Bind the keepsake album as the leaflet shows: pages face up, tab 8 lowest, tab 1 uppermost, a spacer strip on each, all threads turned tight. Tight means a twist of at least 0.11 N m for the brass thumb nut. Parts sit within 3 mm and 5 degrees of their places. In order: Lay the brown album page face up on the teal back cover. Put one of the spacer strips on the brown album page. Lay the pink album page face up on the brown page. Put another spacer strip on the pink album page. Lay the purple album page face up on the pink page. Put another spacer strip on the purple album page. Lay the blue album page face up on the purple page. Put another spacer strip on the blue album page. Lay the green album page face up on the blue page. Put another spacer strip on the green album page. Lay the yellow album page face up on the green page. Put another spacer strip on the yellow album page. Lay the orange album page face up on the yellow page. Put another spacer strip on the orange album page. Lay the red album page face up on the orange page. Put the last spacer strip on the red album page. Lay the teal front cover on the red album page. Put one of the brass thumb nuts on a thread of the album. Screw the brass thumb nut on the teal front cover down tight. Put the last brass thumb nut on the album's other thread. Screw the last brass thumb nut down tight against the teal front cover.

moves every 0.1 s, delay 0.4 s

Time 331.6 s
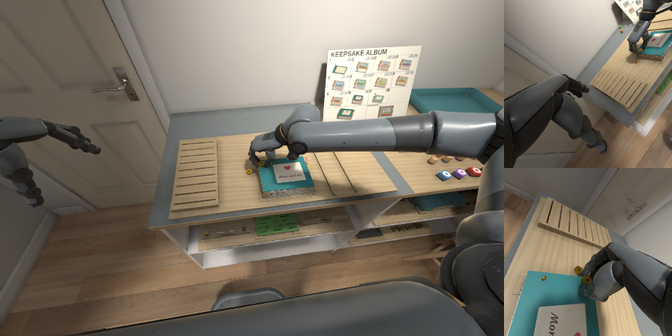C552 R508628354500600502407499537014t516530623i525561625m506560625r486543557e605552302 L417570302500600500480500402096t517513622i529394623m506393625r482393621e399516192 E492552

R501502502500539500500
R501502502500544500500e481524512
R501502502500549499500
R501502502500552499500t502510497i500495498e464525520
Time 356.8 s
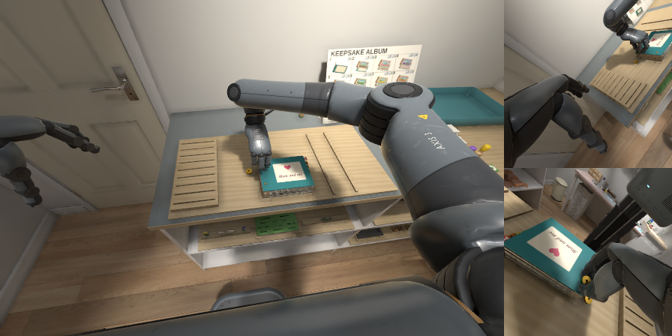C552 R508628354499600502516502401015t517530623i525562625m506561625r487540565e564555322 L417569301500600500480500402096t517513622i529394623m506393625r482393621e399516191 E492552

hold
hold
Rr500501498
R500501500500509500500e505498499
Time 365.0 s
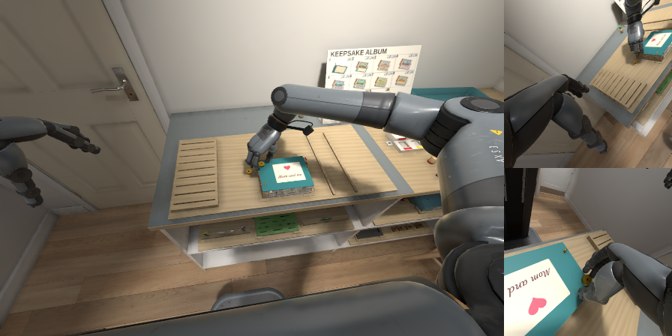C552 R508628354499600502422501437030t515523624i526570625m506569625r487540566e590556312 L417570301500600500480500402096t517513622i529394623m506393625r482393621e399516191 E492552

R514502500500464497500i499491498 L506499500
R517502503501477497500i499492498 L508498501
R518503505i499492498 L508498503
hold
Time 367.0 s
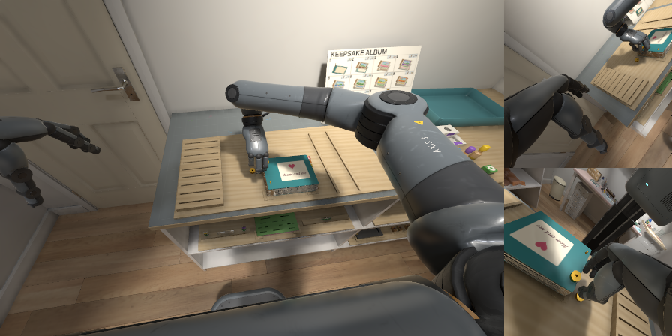C552 R506628353499600501516501401027t517524624i525568624m506569625r487540566e564558322 L417570301500600500480500402096t517513622i529394623m506393625r482393621e399516191 E492552

R496490499i500503501e500492500 L499500499
R500488500i500504501e502491500
R505489501i500503500e506493499
R512492503e509494499
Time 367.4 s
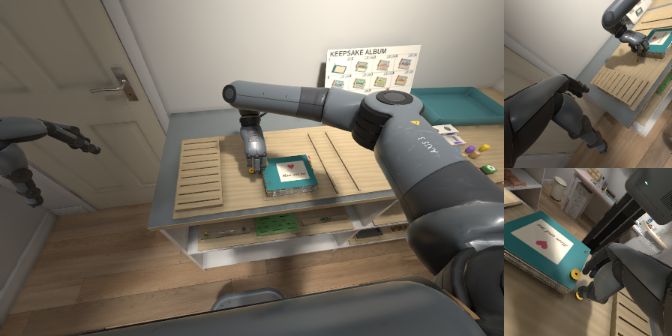C552 R504628353499600501516501401026t517524624i525565624m506569625r487540566e562559321 L417570301500600500480500402096t517513622i529394623m506393625r482393621e399516191 E492552

R517495505
R517498505 L501500501
R513499503
R507499502
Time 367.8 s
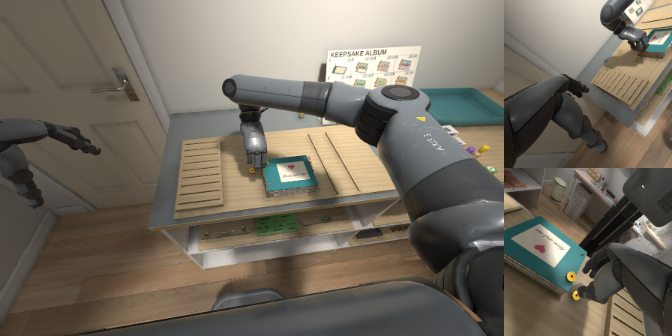C552 R505624354499600502516502401028t517524624i525569625m506569625r487540566e563556322 L417571301500600500480500402096t517513622i529394623m506393625r482393621e399516191 E492552

hold
R500500500
hold
hold
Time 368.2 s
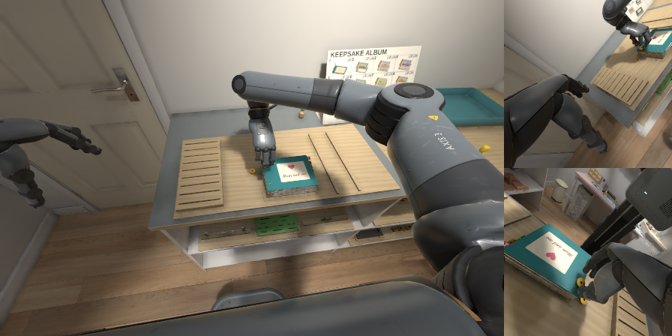C552 R512623355499600502516502401028t517524624i526569625m506569625r487540566e567555321 L417571301500600500480500402096t517513622i529394623m506393625r482393621e399516191 E492552

hold
Re502510499
Re503520498
Re503523497 L500499500
Re501521497
hold
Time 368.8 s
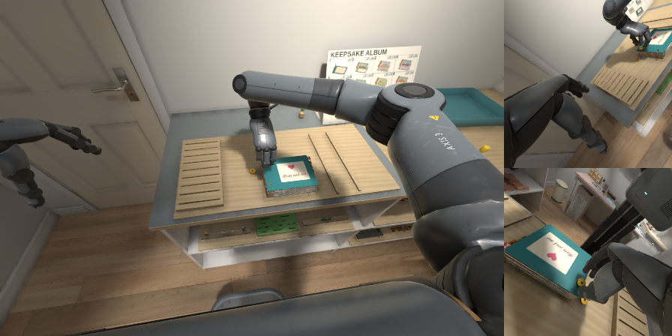C552 R512623355499600502516502401028t517524624i526569625m506569625r487540566e567555321 L417571301500600500480500402096t517513622i529394623m506393625r482393621e399516191 E492552

hold
hold
R500502499
R500504499
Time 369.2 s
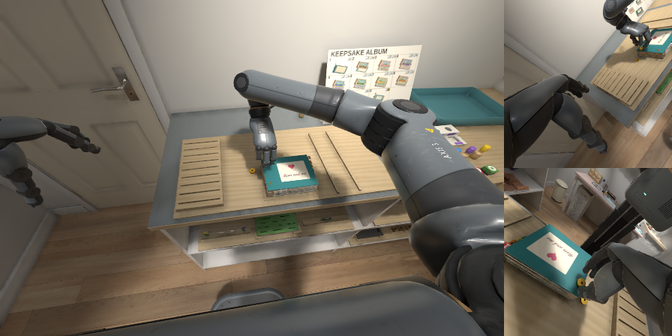C552 R512622355499600502516502401028t517524624i526569625m506569625r487540566e568563320 L417570301500600500480500402096t517513622i529394623m506393625r482393621e399516191 E492552

R500507499e499497501
R500508500e499494501
R500508500e497496502
R500507500e498497501
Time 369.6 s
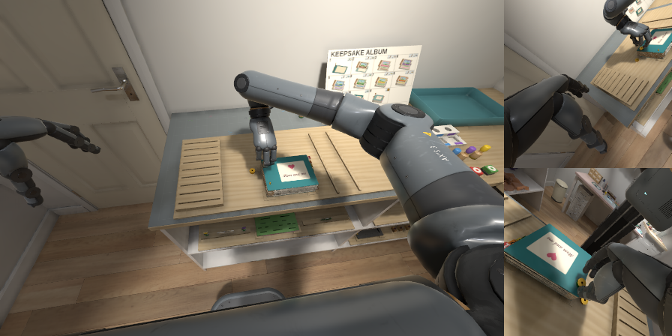C552 R512623355499600502516502401028t517524624i526569625m506569625r487540566e569564320 L417570301500600500480500402096t517513622i529394623m506393625r482393621e399516191 E492552

R500506500e497496502
R500504500e500496500
Re500497500
R500500500
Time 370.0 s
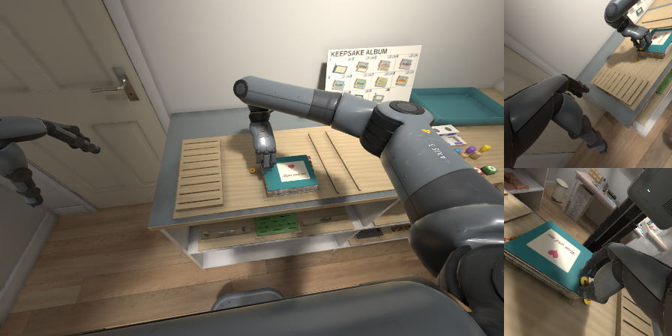C552 R512626355500600501516502401028t517524624i526569625m506569625r487540566e568563320 L417570301500600500480500402096t517513622i529394623m506393625r482393621e399516191 E492552

hold
hold
Rt500506500i500495500m500494500
hold
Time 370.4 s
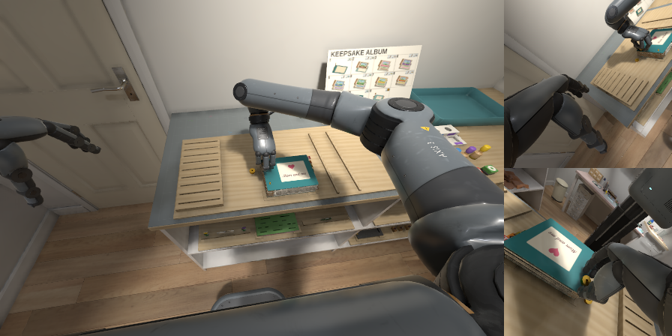C552 R512628355499600502516502401028t517524624i526569625m506569625r487540566e567561320 L417570301500600500480500402096t517513622i529394623m506393625r482393621e399516191 E492552

Rt500506500i499495500m500494500
Rt500505500i499494500m500494500
Rt500500499m500494500
Rm500499499
Rt500506498i500498499m500497498
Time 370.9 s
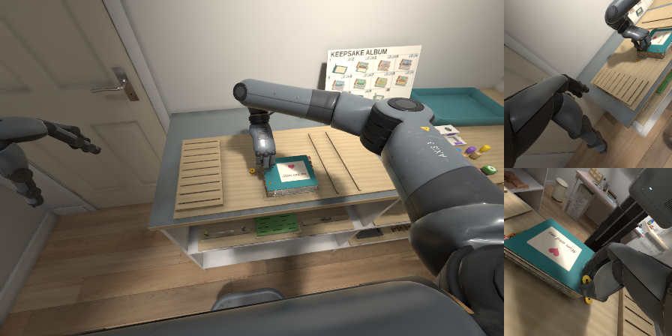C552 R512628355499600502516502401018t517529624i525564625m506563625r487540566e567561320 L417570301500600500480500402096t517513622i529394623m506393625r482393621e399516191 E492552

Rt501511498i500497499m500496498r500501498
Rt501514497i500496498m500494498r500500497
hold
Rt501511497i500495498m500494497r500500497
Rr500500497
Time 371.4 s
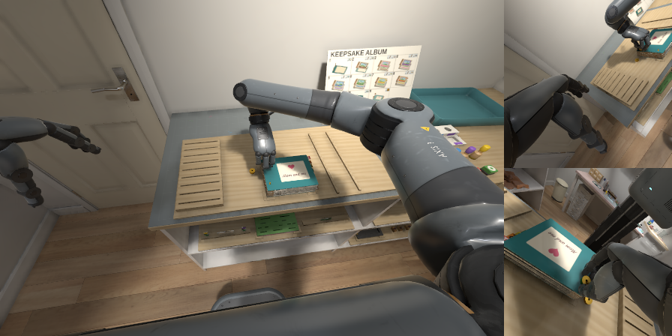C552 R512628355499600502516502401016t517529623i525561625m506562625r487540566e567561321 L417570301500600500480500402096t517513622i529394623m506393625r482393621e399516191 E492552

hold
Rr500500497
hold
R500500499
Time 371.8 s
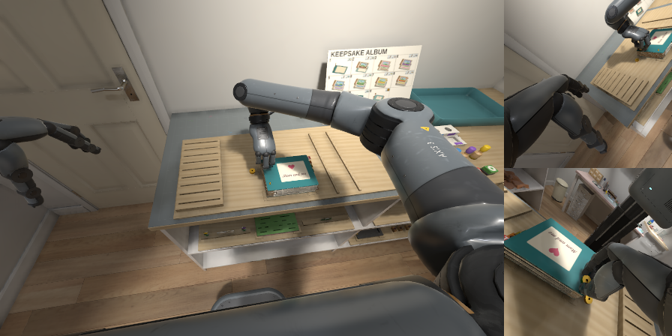C552 R512628355499600502516502401014t517531624i525562625m506562625r487540563e567561320 L417570301500600500480500402096t517513622i529394623m506393625r482393621e399516191 E492552

R500500498r500501498
R501500497
R501500498
Rr500501499
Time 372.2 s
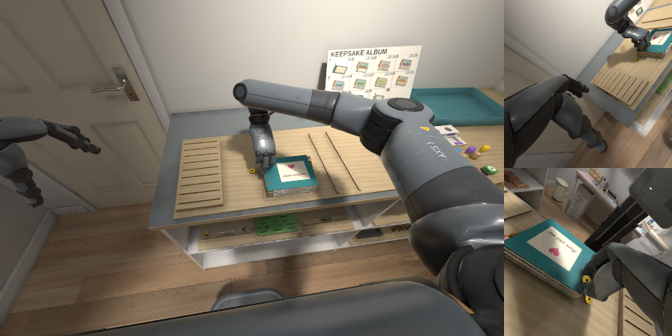C552 R512628355499600502516502401014t517531624i525562624m506562625r487540559e567561320 L417570301500600500480500402096t517513622i529394623m506393625r482393621e399516191 E492552

R500501499
hold
R500500500
hold
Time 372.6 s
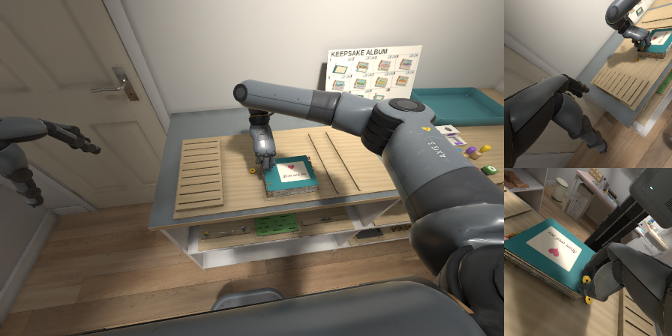C552 R512628355499600502516502401014t517530624i525561624m506561624r487541558e568561320 L417570301500600500480500402096t517513622i529394623m506393625r482393621e399516191 E492552

hold
hold
R501500499500511500500
R501500499500523500500
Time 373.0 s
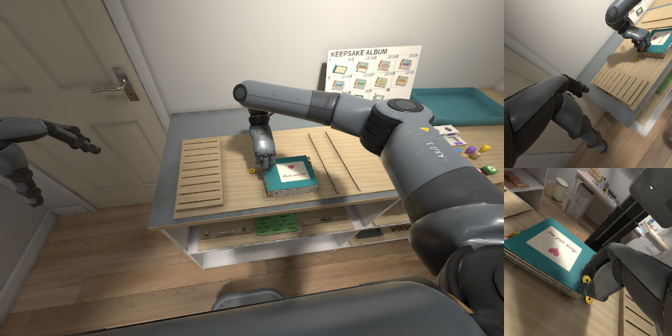C552 R512629355499600502516502401014t517530624i525561624m506561624r487542557e567562320 L417570301500600500480500402096t517513622i529394623m506393625r482393621e399516191 E492552

R500500499500535501500
R500500499500544501500e532499491
R500500499500549501500
R500500499500551501500
R500500499500550501500e543493479
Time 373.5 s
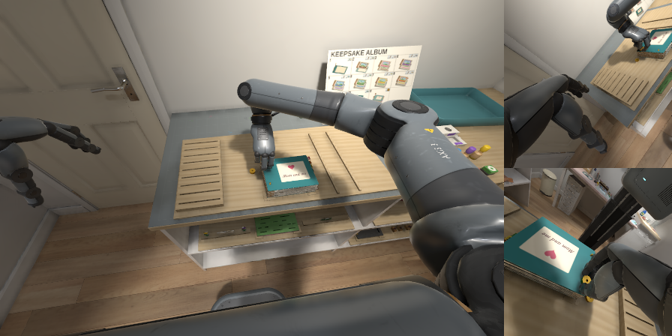C552 R512629355500600502500502400014t517530624i525561624m506561624r487542557e570562320 L417570301500600500480500402096t517513622i529394623m506393625r482393621e399516191 E492552

R500501500500548501500
R500501500500543501500
R500501500500538501500
R500501500501533501500
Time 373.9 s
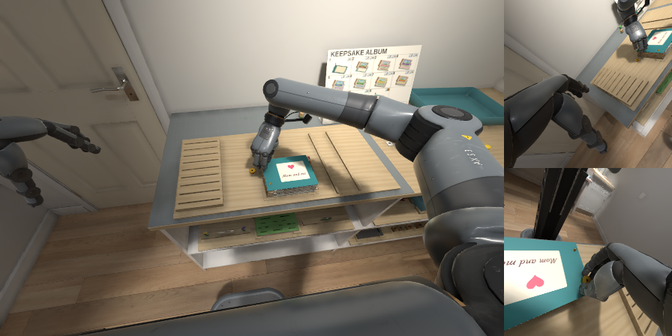C552 R512628355500600502435502424014t516531624i525561624m506561624r487542557e586562314 L417570301500600500480500402096t517513622i529394623m506393625r482393621e399516191 E492552

R500501501501529501500e515486488
R500502501500527500500
R500502501500526500500
R501502501500525501500
